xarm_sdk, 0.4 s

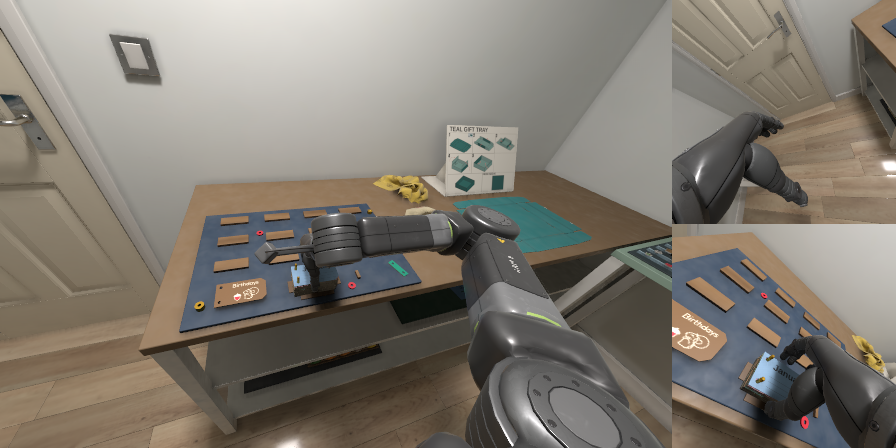R 435 -252 54, 1 -3 -100, 93 -37 2, 69, tips 16 5 124, 24 88 125, 6 88 125, -10 41 61, -22 40 55. L 404 450 289, 0 0 -100, -100 0 0, 96, tips 15 12 123, 21 -106 124, 4 -106 125, -13 -107 122, -28 -104 102. Base. Head -38 30. Camera 152 -54 469, 59 -53 -61, -60 -79 11
right.set_servo_cartesian([434.6, -252.0, 54.4, 179.0, 1.5, 68.1])
right.set_gripper_position(608)
right.move_thumb(15.6, 4.6, 124.3)
right.move_index(24.0, 88.1, 125.1)
right.move_middle(6.0, 88.4, 125.2)
right.move_ring(-10.2, 41.1, 61.1)
right.move_little(-21.7, 40.2, 55.0)
left.set_servo_cartesian([404.4, 449.7, 288.7, 179.9, -0.1, -90.0])
left.set_gripper_position(850)
left.move_thumb(15.1, 12.0, 123.1)
left.move_index(21.1, -105.7, 124.2)
left.move_middle(4.0, -106.2, 125.3)
left.move_ring(-12.5, -106.9, 121.5)
left.move_little(-28.1, -104.4, 102.2)
base.move(0.0, 0.0, 0.0)
head.move(-37.7, 30.2)

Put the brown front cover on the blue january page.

right.set_servo_cartesian([438.3, -241.7, 79.4, 179.0, 1.6, 68.1])
right.set_gripper_position(615)
right.move_thumb(14.6, 4.6, 124.3)
right.move_index(23.9, 88.5, 125.1)
right.move_middle(5.9, 88.7, 125.2)
right.move_ring(-10.1, 40.8, 64.0)
right.move_little(-20.7, 38.9, 58.5)
left.set_servo_cartesian([404.2, 449.5, 288.9, 179.9, -0.1, -90.0])
